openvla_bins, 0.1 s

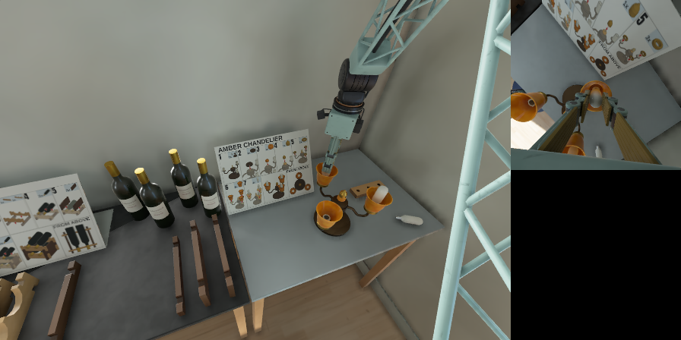R 288 -23 827, 0 72 69, 48 -61 64, 31. Base. Camera 780, 0 -72 -69

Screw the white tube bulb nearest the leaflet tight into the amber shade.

128 128 128 128 150 149 38 128 128 128
